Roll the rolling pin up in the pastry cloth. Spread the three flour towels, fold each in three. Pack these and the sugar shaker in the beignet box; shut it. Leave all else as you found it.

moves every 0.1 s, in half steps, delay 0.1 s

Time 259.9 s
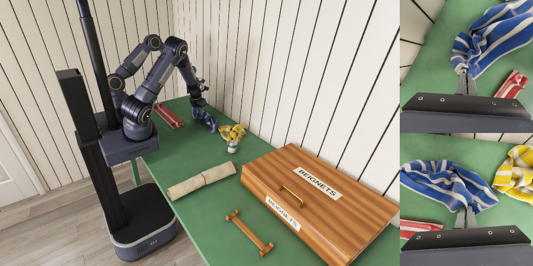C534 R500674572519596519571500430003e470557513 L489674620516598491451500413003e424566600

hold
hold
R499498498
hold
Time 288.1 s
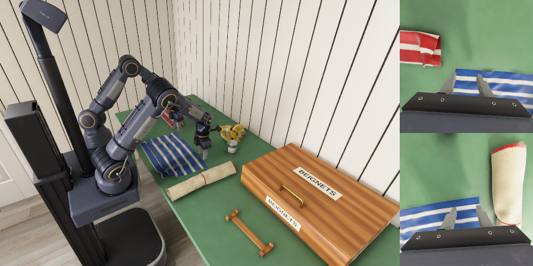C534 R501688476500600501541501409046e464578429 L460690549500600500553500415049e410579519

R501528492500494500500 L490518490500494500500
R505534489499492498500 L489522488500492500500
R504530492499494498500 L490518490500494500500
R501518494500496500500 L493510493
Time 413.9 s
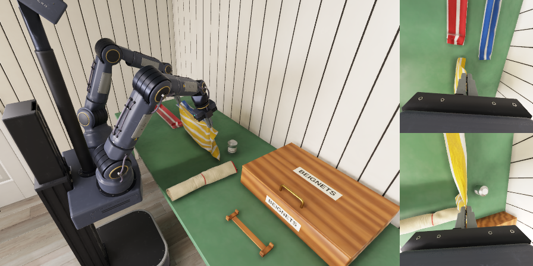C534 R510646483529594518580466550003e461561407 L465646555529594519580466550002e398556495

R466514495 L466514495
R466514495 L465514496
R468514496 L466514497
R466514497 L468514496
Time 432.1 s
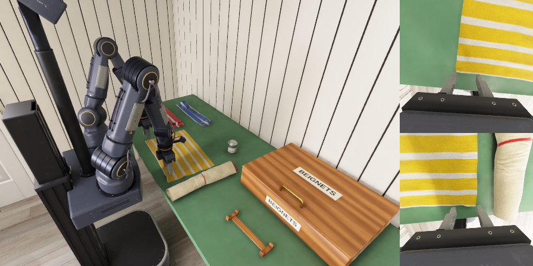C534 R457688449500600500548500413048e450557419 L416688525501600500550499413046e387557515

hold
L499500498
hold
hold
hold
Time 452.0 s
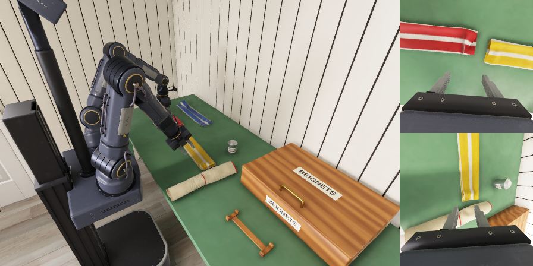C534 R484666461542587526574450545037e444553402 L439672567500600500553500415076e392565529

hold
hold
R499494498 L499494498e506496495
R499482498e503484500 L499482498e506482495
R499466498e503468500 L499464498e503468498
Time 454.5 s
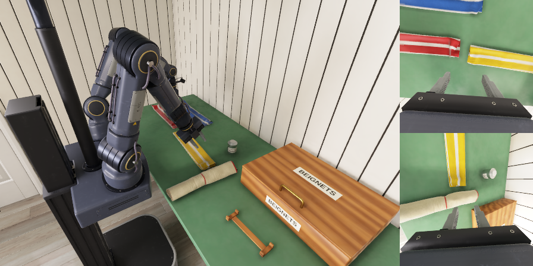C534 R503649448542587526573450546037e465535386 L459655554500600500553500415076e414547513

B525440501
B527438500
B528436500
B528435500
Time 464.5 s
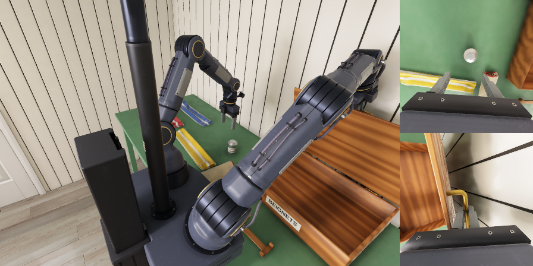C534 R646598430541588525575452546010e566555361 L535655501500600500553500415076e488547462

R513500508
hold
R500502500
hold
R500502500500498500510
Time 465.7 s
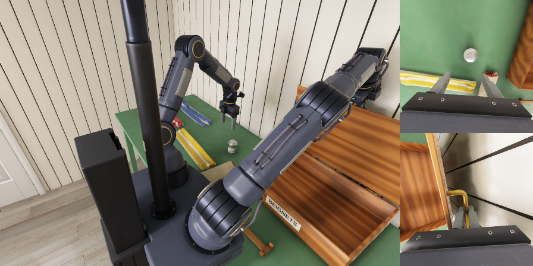C534 R650598433541588525575452546010e569559365 L535655501500600500553500415076e488547462

hold
hold
hold
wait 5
L526478481508500487494
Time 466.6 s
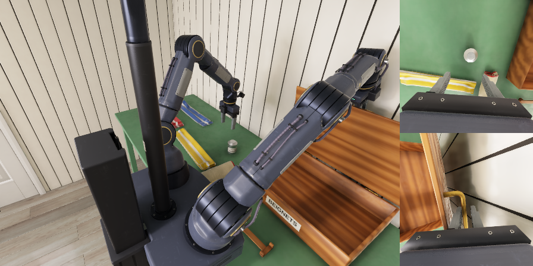C534 R650598433541588526574452547020e569559365 L535655501500600500553500415076e488547462

L555456463517500476500
L563446454519500472500
R498498497 L564448456518500470500
L563450457518500470500
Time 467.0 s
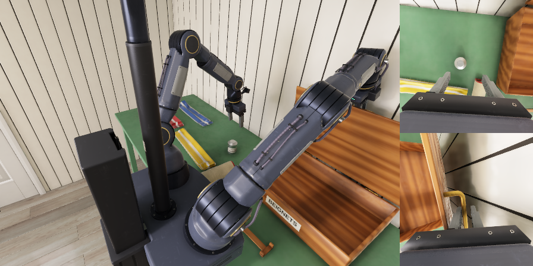C534 R650598433541588526574452547020e569559365 L546646494517598511553500415070e484542456

L566446455518500470494
L564446456519500472500
L563448457519500472494
L563456457517500473500
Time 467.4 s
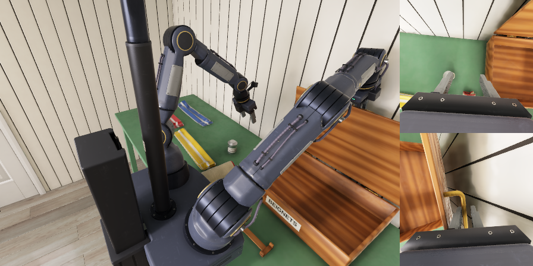C534 R650598433541588526574452547020e569559365 L562634484540588526553500415058e480536444

L564464456514500475494
L564468459514500478500
L564468459515500477494
L561470458515500477500
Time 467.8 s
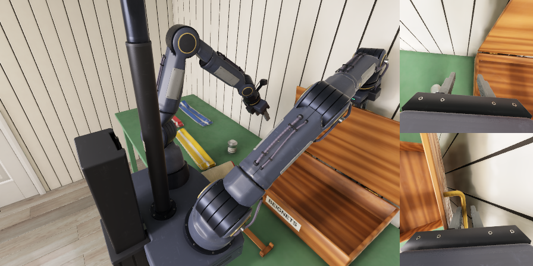C534 R650598433541588526574452547020e569559365 L575627476553578534553500415046e484535435

L561468458515500477494
L561466458515500477500
L561466458515500477494
L561468458515500477500
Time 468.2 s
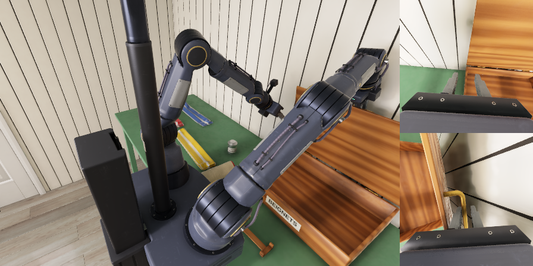C534 R650598433541588526574452547020e569559365 L589621467565563541553500415034e492538416

L561468458514500478494
L561466458514500478500
L559468462514500478494
L547480486509500486500
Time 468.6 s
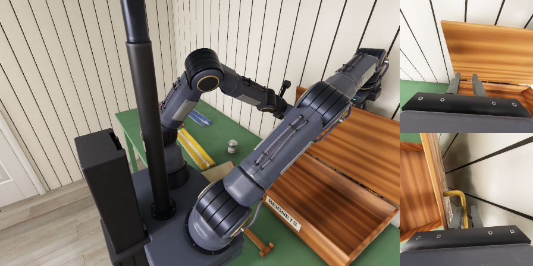C534 R650598432541588526574452547020e569559365 L603614458574547547553500416022e500547394

L536492509504502495494
L529498523
L528498522499500498494
L530498521
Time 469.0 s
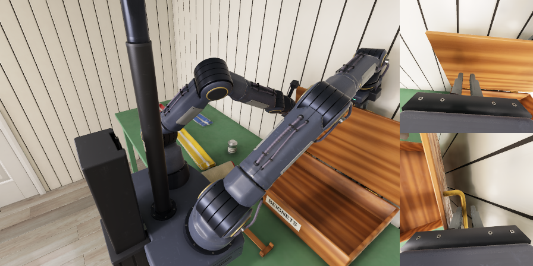C534 R650598432541588526574452546020e569559365 L611612459577543548553500415010e506552392

L526500518500500500497
L518498514
L510498510502500499497
L506498505
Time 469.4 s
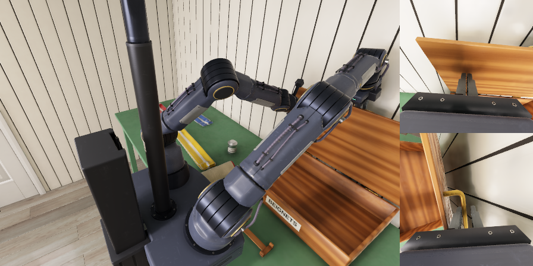C534 R650598432541588526574452547020e569559365 L617612463577543548553500415000e511554397

L506498505500500500500
L506498505
L505498506
hold
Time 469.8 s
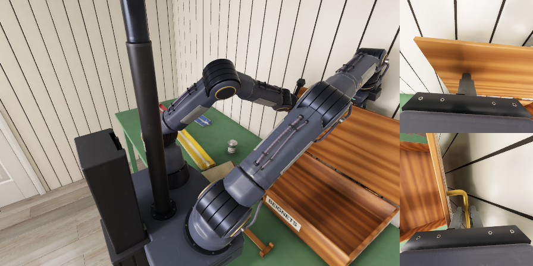C534 R650598433541588526574452547019e569559365 L619612464576543548553500415000e512555398

L502496503
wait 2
R494498499500500500503
R496498501500500500505
hold
R494494499
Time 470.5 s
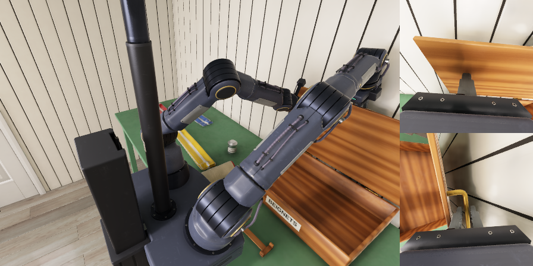C534 R650598433541587526574452546023e569559365 L619613464576543548553500415000e513555398

R486482495
R477464489
R473456487
R473456487
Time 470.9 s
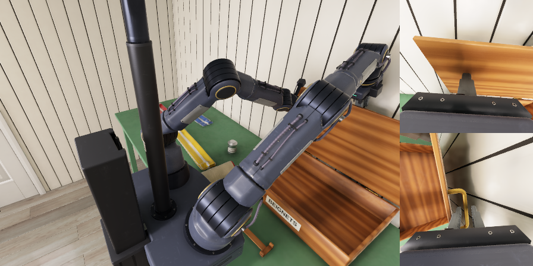C534 R648592431541588526574452546023e567557364 L619612464576543548553500415000e512555398

R475458486
R477460485
R471474474
R466486460
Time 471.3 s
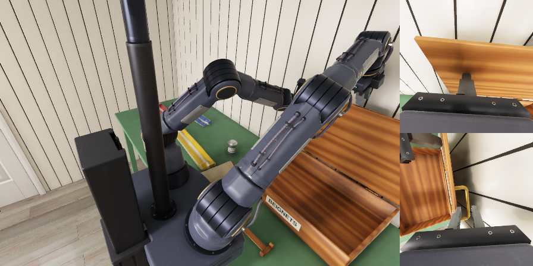C534 R644585428541588526574452547024e565554362 L619612464577542548553500415000e513555399

R463494453
R463496455
R463496455
R463500455500500500504
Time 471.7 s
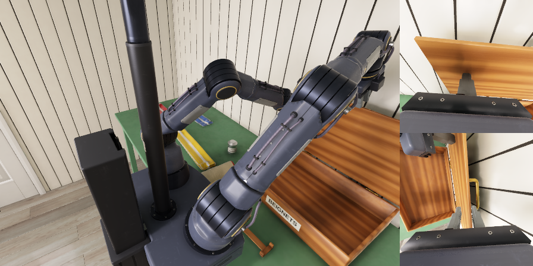C534 R636584419541587526574452546024e558545350 L619612464577542548553500415000e513555399

R460520458497500502500
R456542463495500506508
R455552468494500509500
R455554468494500509504
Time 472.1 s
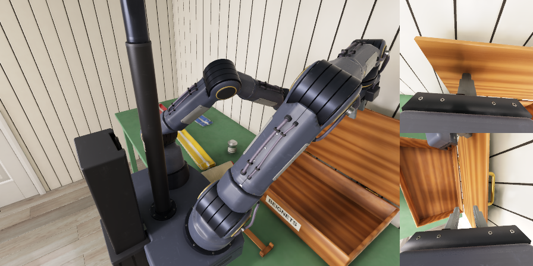C534 R627592409538590524576456548032e551540338 L619612464577542548553500415000e513555399

R454554467494500509500
R454554467494500509504
R454554467494500509500
R457550467494500509500
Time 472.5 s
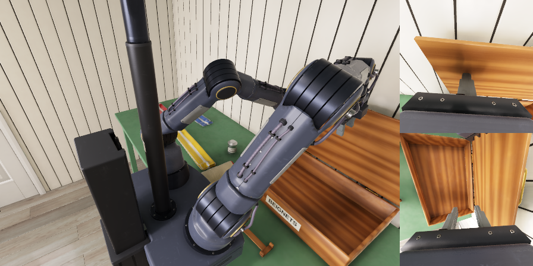C534 R619603403532592520578462549040e548539334 L619612464577542548553500415000e513555399

R473530480
hold
R496498501498500501500
hold
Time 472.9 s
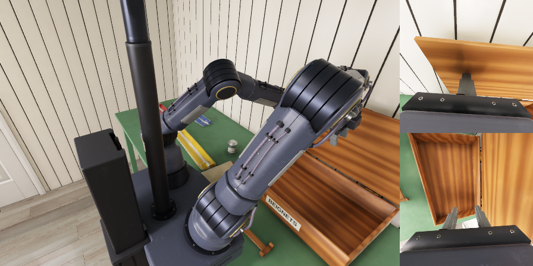C534 R614608399529594518580465550040e546538331 L619612464577542548553500415000e513555399

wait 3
R497498502
R498498504
hold
hold
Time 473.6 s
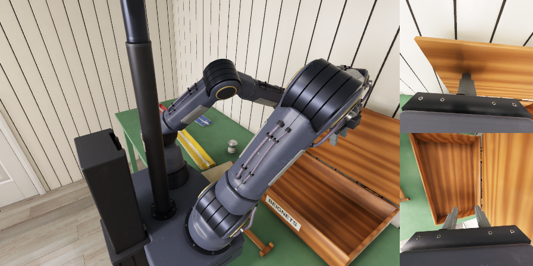C534 R614608400529594518580466550040e546538331 L619612464577542548553500415000e513555399

R496498501
hold
L500498503
L504498505
L507498507
L510498507
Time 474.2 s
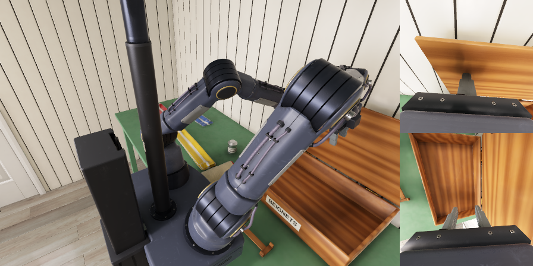C534 R614608400529594518580466550040e546538331 L620612465577542548553500415000e513555399

L509498509
L507498510
L509496509
L510496507
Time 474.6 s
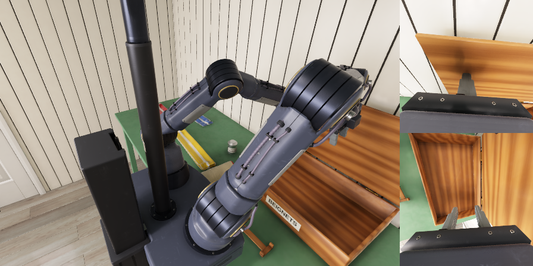C534 R614608400529594518580466550040e546538331 L622612466577542548553500415000e515556402

L507498507
hold
hold
hold
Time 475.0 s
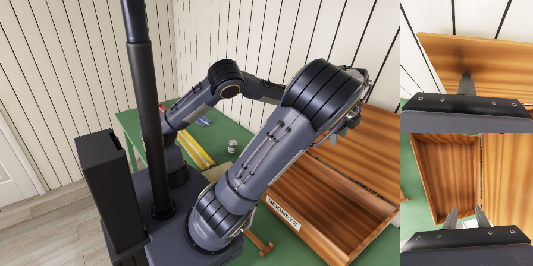C534 R614608400529594518580466550040e546538331 L624612467577542548553500415000e516556404

hold
hold
L494500502
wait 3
R483532497496500505492
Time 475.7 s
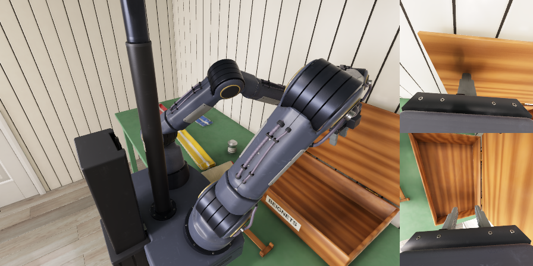C534 R614608400529594518580466550040e546538331 L624612468577542548553500415000e516556403

R468566496494500509484
R462580495494500512500
R463578497492500513476
R464578494492500513500
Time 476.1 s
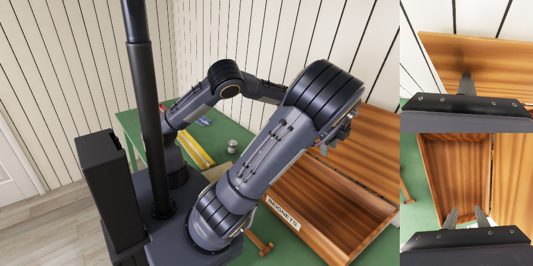C534 R609622399522596514582473551032e548539333 L624612468577542548553500415000e516556403

R464576494493500510484
R462578495493500510500
R463578497492500513493
R465576496492500513500
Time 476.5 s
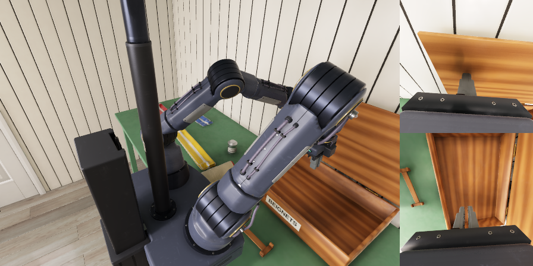C534 R600641398512599508584485553000e554542339 L624612468577542548553500415000e516556403

R464574494493500510500e523516535
R468566493496500508500e520516535
R469564495496500508500e522518531
R474560494495500506500
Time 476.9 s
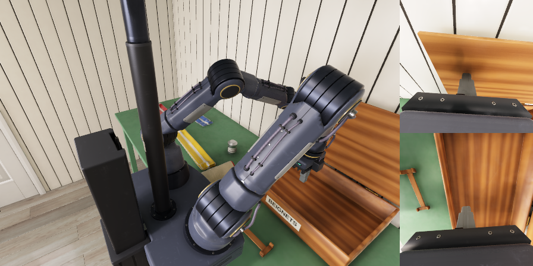C534 R594655397506600504585493553000e557544344 L624612468577542548553500415000e516556403

R474558494496500505500
R474558494496500505500
R476556495496500505500
R484546494498500504500
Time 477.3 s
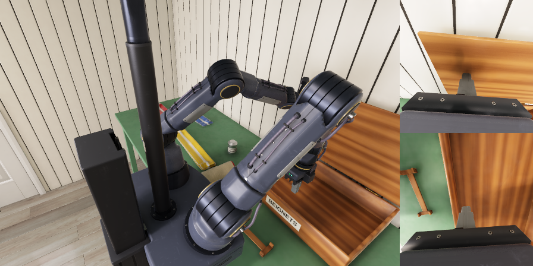C534 R589668395501600501585498553000e562549351 L624612468577542548553500415000e516556403

R489534495
R493528497
R492528499
R493530497
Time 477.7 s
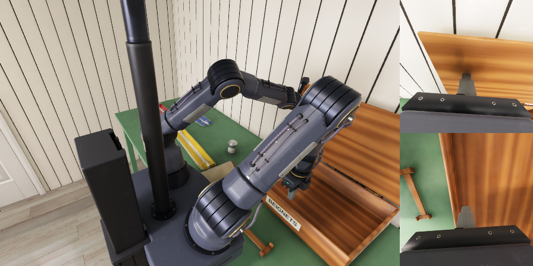C534 R587677395500600500585500553000e567553356 L624612468577542548553500415000e516556403

R493526497
R496516498
hold
hold
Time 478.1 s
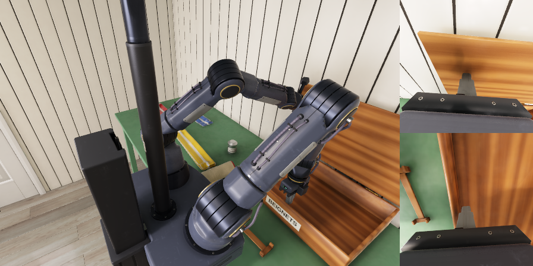C534 R587681394500600500585500553000e568555358 L624612468577542548553500415000e516556403

hold
R493498497
R489498495
R486498495
R485498493
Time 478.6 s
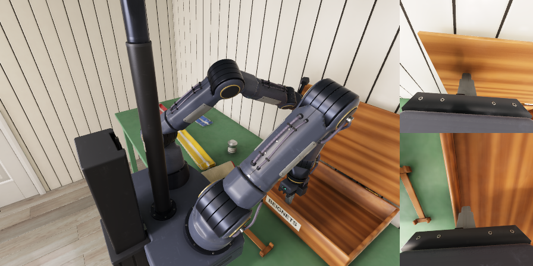C534 R586681394500600500585500553000e568555358 L624612468577542548553500415000e516556403

R487498492
R488498494
R488498494
R484498492
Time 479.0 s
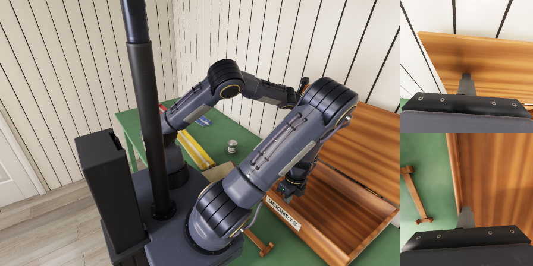C534 R584681393500600501585499553000e567554358 L624612468577542548553500415000e516556403

hold
hold
hold
hold
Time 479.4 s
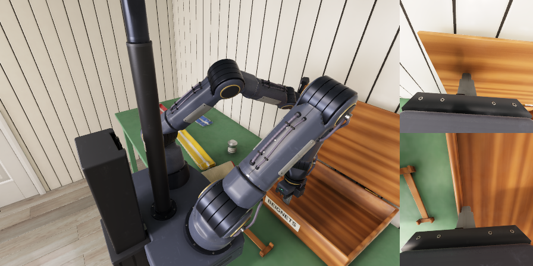C534 R583681392501600501585499553000e566553357 L624612468577542548553500415000e516556403

R488500494
R484500492
R480500490
R479500488
R479500488
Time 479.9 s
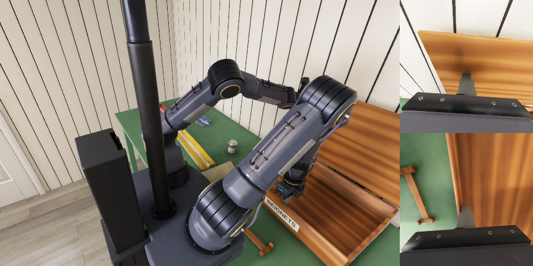C534 R582681391501600501585499553000e565553357 L624612468577542548553500415000e516556403

R479500488
R478500486
R478500486
R478500486
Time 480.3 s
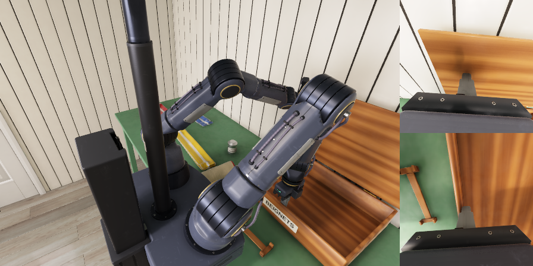C534 R580681390501600501585498553000e565552357 L624612468577542548553500415000e516556403

R478498486
R479498488
R479498488
hold
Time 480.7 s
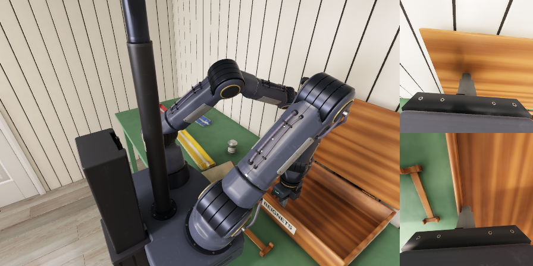C534 R578681389501600501585499553000e563551357 L624612468577542548553500415000e516556403

hold
hold
hold
R496498498 L498498501
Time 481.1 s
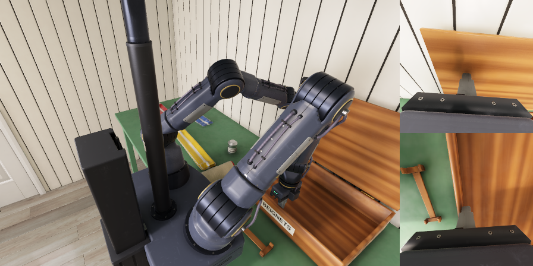C534 R577681388501600501585499553000e563551357 L624612468577542548553500415000e516556403

R497498500 L502498503
R501496502 L504498505
R504496505 L504498505
R505496504 L504498505
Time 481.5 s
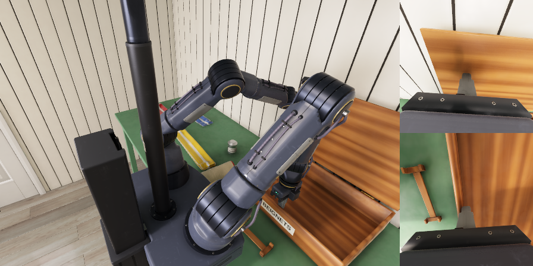C534 R577680388500600500585500553000e564551357 L625612468577542548553500415000e517557405

R505496504 L502498503
R505494504 L502498503
R504492505 L502498503
R504480505
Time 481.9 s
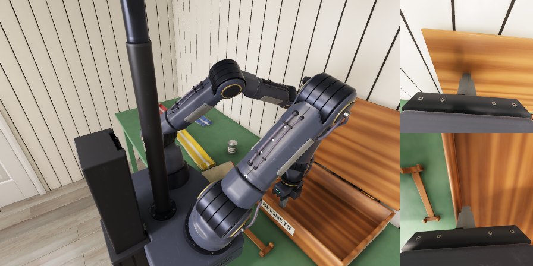C534 R579680389500600500585500553000e564551356 L626612469577542548553500415000e517557406

R502466503
R502458503
R502456503
R502456503
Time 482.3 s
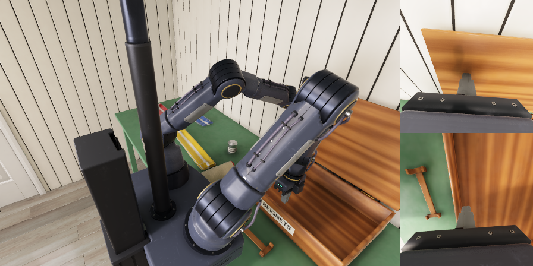C534 R579673390500600500585500553000e562549352 L626612469577542548553500415000e517557406

R502460503
R501476502
hold
R498498501
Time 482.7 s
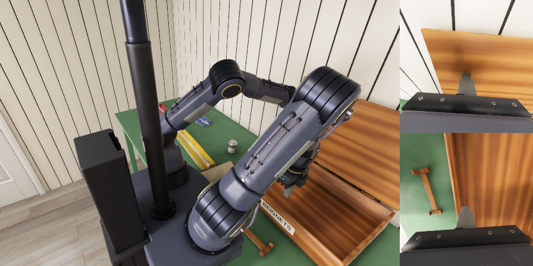C534 R580666390500600500585500553000e559545348 L626612469577542548553500415000e517557406

hold
L500498503
L492498499
L482496496
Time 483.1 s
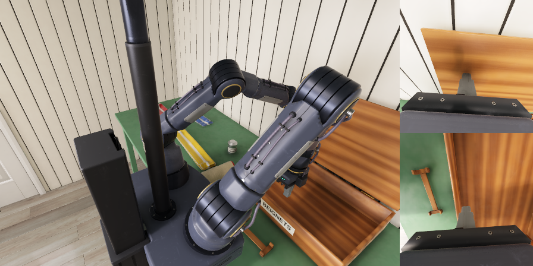C534 R580666390500600500585500553000e559545347 L626612469577542548553500415000e517557405

L477494492
L476494490
L474496492
L476496490
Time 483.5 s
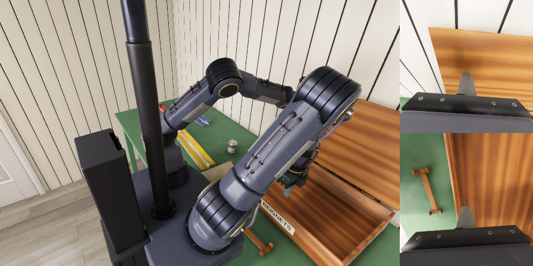C534 R580666390500600500585500553000e559545347 L622611467577542548553500415000e515555403

L484496494
hold
hold
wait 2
R491498511500508500510 L463504517500504510510
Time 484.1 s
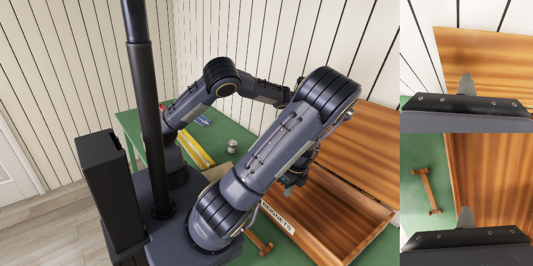C534 R580666390500600500585500553000e559545347 L620611466577542548553500415000e513554401

R485498523500516500500 L430510536498508521508
R481496528500518500500 L412512546497510527500
R481496528500520500515 L413512543497512527510
R484496526500520500500 L416512541497512527500
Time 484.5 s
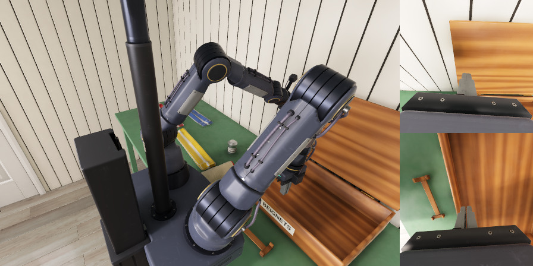C534 R578666394500600500589500545010e558545350 L608613472573552545549506413006e504545413

R484496526500520500505 L416512541497510527507
R484498526500518500500 L418512540499510526500
R483498527500518500505 L418512540498510524504
R483496527500520500500 L416512541496508525500
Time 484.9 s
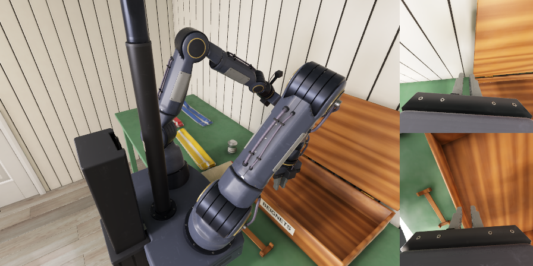C534 R575665401500600500595500530025e555545357 L588616482564568537538514409017e486537438

R484496526500520500505 L414512542497510527503
R483498524500518500500 L416510538497510527500
R483498527500518500504 L419512539499510526500
R477498534500522500500 L429514534498514521500
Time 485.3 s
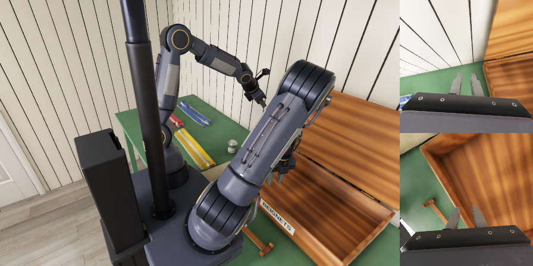C534 R572665406500600500599500517030e554545360 L572619491553578532530518406020e476536447

R473500542500526500504 L442514529497518517504
R471500545500528500500 L449514529499520516500
R470500544500528500504 L451516528499520516500
R468502545502526499500 L450516526499520516500
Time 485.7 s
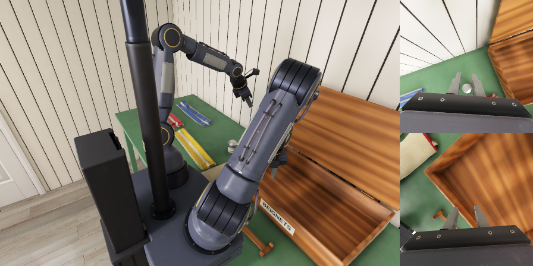C534 R566665415500600500600500499038e550546368 L559622498545586525515520403024e468537453

R470502547502526499504 L448514527499520516503
R471500545500526500500 L448514527499520516500
R470500547500528500505 L449514529499522516500
R470502544500528500500 L450514526499520516500
